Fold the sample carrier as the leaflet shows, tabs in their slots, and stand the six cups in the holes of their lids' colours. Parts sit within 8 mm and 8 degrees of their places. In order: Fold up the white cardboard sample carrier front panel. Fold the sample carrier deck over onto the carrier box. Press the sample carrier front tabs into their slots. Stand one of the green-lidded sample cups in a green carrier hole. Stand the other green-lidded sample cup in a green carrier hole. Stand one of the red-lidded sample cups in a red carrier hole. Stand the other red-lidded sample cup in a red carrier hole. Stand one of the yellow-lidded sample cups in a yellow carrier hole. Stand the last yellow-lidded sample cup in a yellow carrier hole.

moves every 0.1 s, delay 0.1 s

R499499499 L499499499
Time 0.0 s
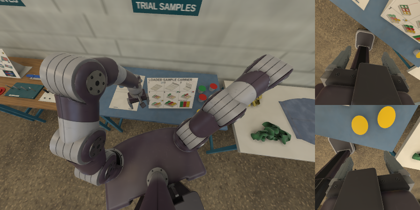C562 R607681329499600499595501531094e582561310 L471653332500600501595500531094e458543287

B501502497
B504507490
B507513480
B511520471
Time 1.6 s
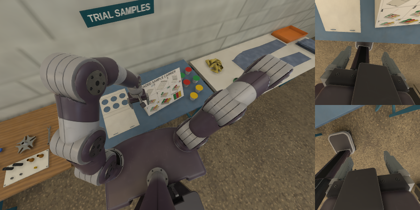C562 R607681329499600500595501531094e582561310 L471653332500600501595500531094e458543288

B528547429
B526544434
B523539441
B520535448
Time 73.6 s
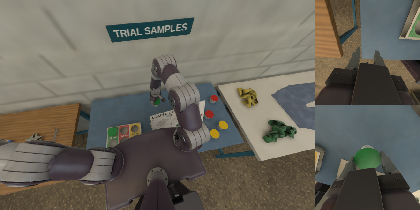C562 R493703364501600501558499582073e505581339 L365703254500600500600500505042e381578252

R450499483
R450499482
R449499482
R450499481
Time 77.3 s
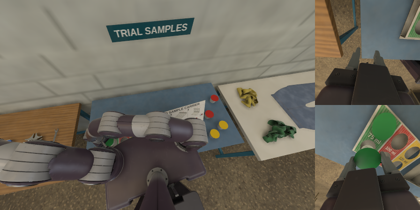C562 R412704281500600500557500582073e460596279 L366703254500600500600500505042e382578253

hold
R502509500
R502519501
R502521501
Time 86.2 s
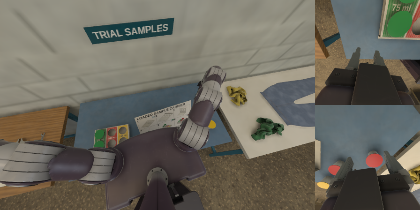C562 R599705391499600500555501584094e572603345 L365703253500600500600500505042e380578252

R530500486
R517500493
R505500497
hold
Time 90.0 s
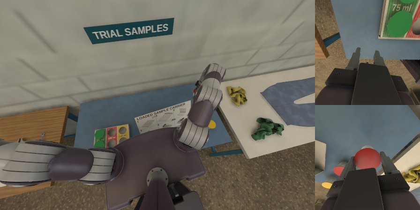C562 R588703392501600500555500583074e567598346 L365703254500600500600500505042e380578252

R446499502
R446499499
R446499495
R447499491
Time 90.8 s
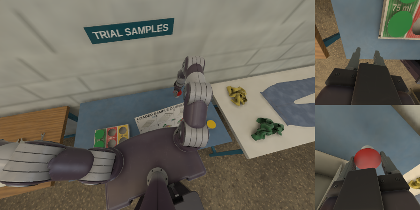C562 R542703389501600500555499583074e540588348 L365703253500600500600500505042e381578252

R450500481
R450500481
R450500481
R449499482
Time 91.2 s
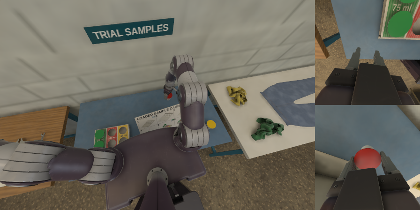C562 R518703380501600500555499583074e522585345 L365703253500600500600500505042e381578252

R449499481
R450499481
R450499481
R450499482e467501490 Le501500500
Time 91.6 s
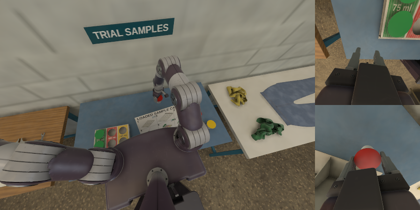C562 R496703372501600500555499583074e507584340 L365703253500600500600500505042e381578252

R450499482e467503488
R450500481e468505486
R450499481e470506485
R450499481500500502500
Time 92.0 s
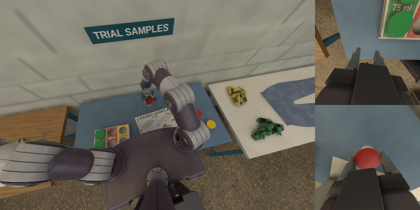C562 R477703365501600500555499583074e497586335 L365703254500600500600500505042e381578252

R450499481
R450499481
R451499480
R452499478
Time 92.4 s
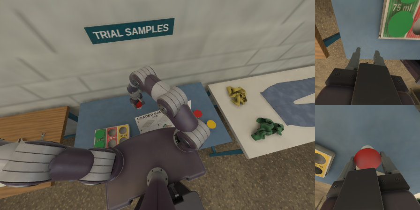C562 R453703356501600500555499583074e482590326 L365703254500600500600500505042e382578252

R453499474
R456499470
R459499466
R462499462
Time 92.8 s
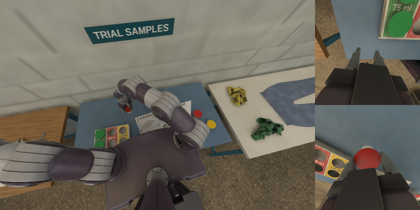C562 R433703344501600500555499583074e472596316 L365703254500600500600500505042e382578252

R467500458
R470500455
R472500453
R474500453
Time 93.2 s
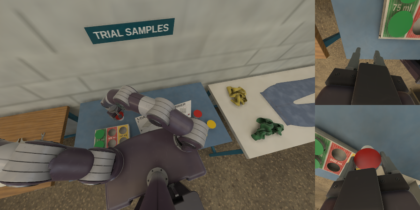C562 R419704326501600501555499583074e465599305 L365703254500600500600500505042e382578252

R475500455
R478500458
R482499465
R487499474499500501500
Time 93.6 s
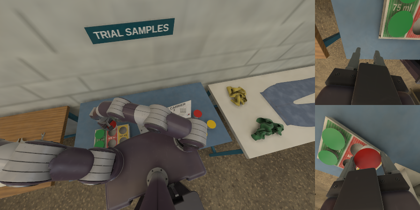C562 R409704308501600501555499583074e461603294 L365703254500600500600500505042e382578252

R494500485
hold
hold
hold
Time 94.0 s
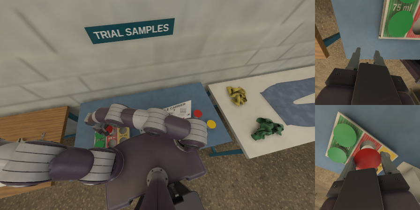C562 R406704303500600500555500583074e460604292 L366703254500600500600500505042e382578252

hold
hold
R501508499
R502518499
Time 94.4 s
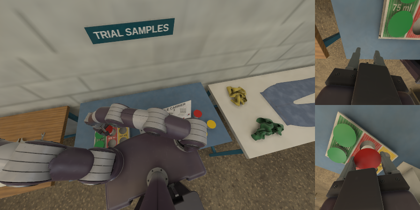C562 R406706303500600500555500583074e460606292 L365703254500600500600500505042e382578252

R502521499
R502520499
R501519499
R501518499
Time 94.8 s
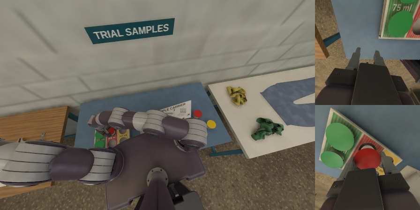C562 R406715303500600500555500583074e460615292 L366703254500600500600500505042e382578252

R501516500
R502513500
R502506499
R501501499500500500511
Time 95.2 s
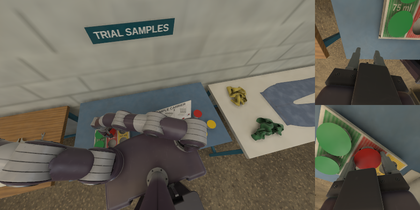C562 R406721303500600500555500583074e460621292 L366703254500600500600500505042e382578252

hold
hold
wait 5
R503498500
hold
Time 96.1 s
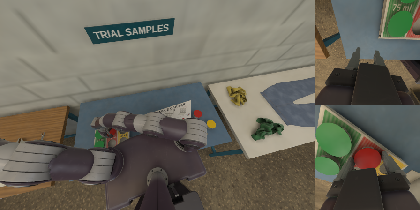C562 R406721303500600500555500583085e460622292 L365703254500600500600500505042e382578252

hold
hold
R501483500
R502468503
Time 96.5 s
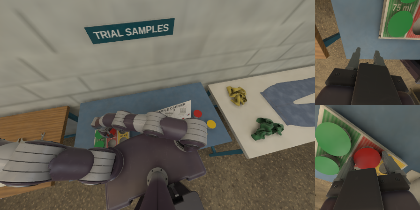C562 R406721303501600500555500583085e460618292 L365703254500600500600500505042e382578252

R506465516500499500500
R511471531500498500509
R515482542500497500500
R517491549500497500500
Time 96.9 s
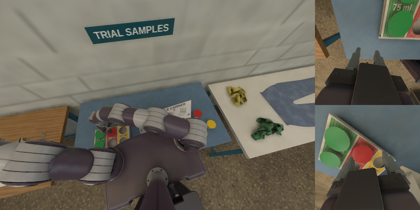C562 R409707312499600500553500584085e462606300 L366703254500600500600500505042e382578253

R519497551500497499500
R522498549501497499500
R527497545501497500500
R533497540501497500500
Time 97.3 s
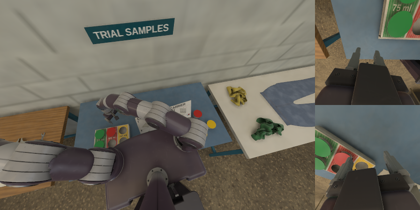C562 R415707331500600499550500587094e466606308 L365703254500600500600500505042e382578252

R539498535501497500500
R544499531501497500500
R548499525500497499500
R550499520500497499500
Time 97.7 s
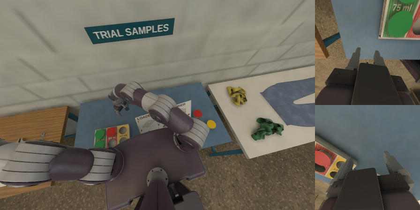C562 R431706347499600500546500589094e473600319 L365703254500600500600500505042e382578252

R551499518501497499500
R552499517501497500500
R552499516500497500500
R552499517500497499500
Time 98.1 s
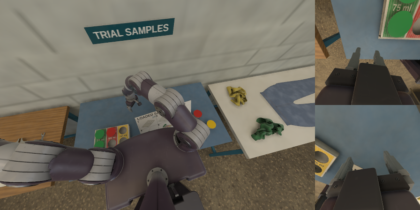C562 R455706357499600500541500591094e486591329 L365703254500600500600500505042e382578252

R551499517500497499500
R551499517500497499500
R551500517500498499500
R551500517501498499500
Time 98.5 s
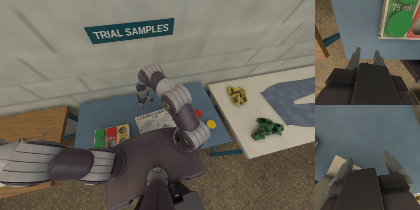C562 R474706364499600500537501593094e495588335 L365703254500600500600500505042e381578252

R552499517501497499500
R551499517500497499500
R552500516500497499500
R552500517500497499500
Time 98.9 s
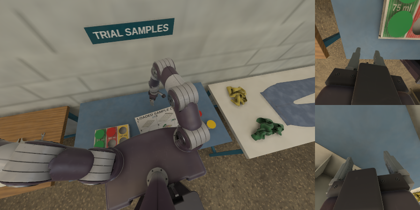C562 R498706373499600500533501595094e513587343 L365703254500600500600500505042e381578252

R551499517500497499500
R552499517500497499500
R552499517501497499500
R552499518501498499500
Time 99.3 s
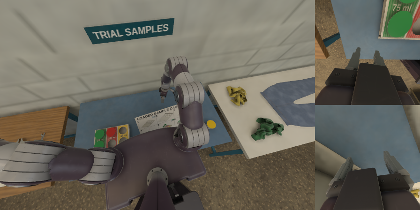C562 R520706380499600499528501596094e527588347 L365703253500600500600500505042e381578252

R551499517500498499500
R551500517500497499500
R551500518501497499500
R552499517501497499500
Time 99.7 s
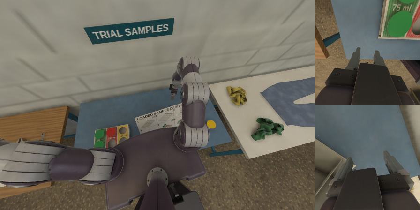C562 R541706388500600499524501597094e542591349 L365703253500600500600500505042e381578252

R552499516501497499500
R552499513500497500500
R552499504500497500500
R550500492501496499500
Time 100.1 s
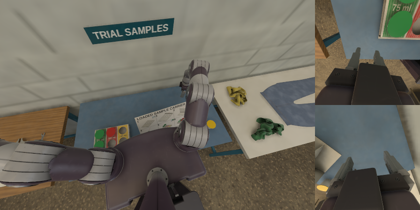C562 R563706395499600499519501598094e555597349 L365703253500600500600500505042e381578251

R542500475501496499500
R532499461500496499500
R522498453500497499500
R515499448500497499500
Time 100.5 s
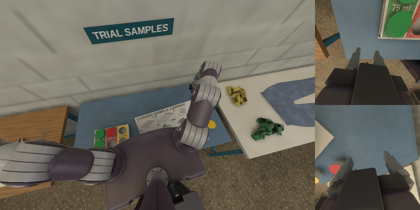C562 R579706383499600500513500599094e565591343 L365703253500600500600500505042e381578251

R511500447500497499500
R510500447499497500500
R510499448499497500500
R509499451499497500500
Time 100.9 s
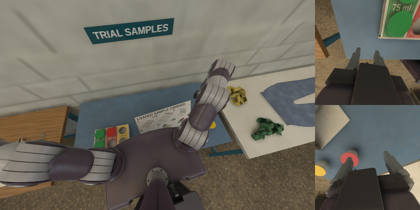C562 R584706363500600501509499600094e570585337 L365703254500600500600500505042e381578252

R507500458499498500500
R506500468
R503500482
hold
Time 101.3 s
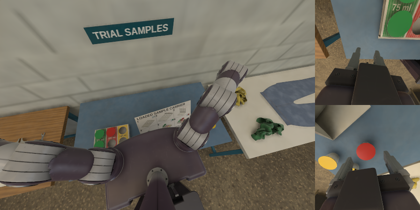C562 R588706345500600501506500600094e576581329 L365703254500600500600500505042e381578252

Re502499504 Le501500500
R500499500500499500500
hold
hold
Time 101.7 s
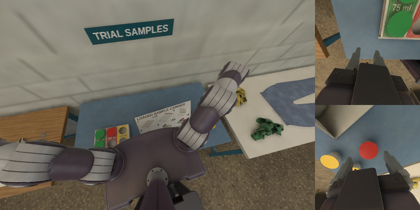C562 R588707344500600500505500600094e577582330 L365704254500600500600500505042e381579252

hold
hold
R500500500
R499500500
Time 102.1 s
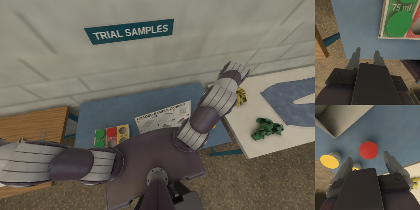C562 R588707345500600500505500600094e577582330 L365704254500600500600500505042e381579252

hold
hold
hold
R502512501
R503523502
